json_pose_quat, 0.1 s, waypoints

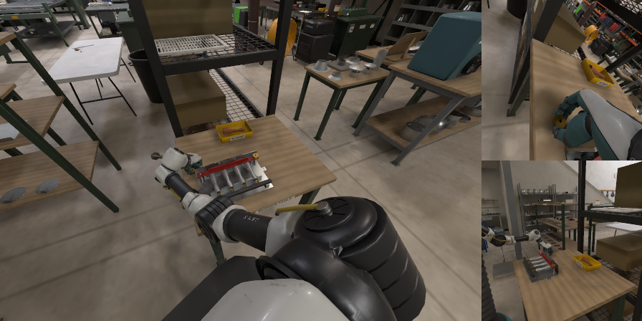R 620 -250 16, 0 0 -100, 58 -81 0, 18, tips 15 30 124, 24 64 125, 6 64 125, -10 40 63, -21 39 57. Base. Head -42 47. Camera 52 -56 682, 50 -46 -73, -67 -74 0
{"arm": {"position": [0.620, -0.250, 0.016], "rotation": [0.000, -0.952, -0.305, 0.001], "gripper": 0.018, "thumb": [0.015, 0.030, 0.124], "index": [0.024, 0.064, 0.125], "middle": [0.006, 0.064, 0.125], "ring": [-0.010, 0.040, 0.063], "little": [-0.021, 0.039, 0.057]}, "base": [0.000, 0.000, 0.000], "head": [-0.740, 0.820]}

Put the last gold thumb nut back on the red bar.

{"arm": {"position": [0.620, -0.250, 0.024], "rotation": [-0.001, -0.953, -0.302, -0.002], "gripper": 0.004, "thumb": [0.018, 0.057, 0.114], "index": [0.022, 0.049, 0.120], "middle": [0.006, 0.050, 0.119], "ring": [-0.010, 0.040, 0.061], "little": [-0.020, 0.040, 0.055]}}
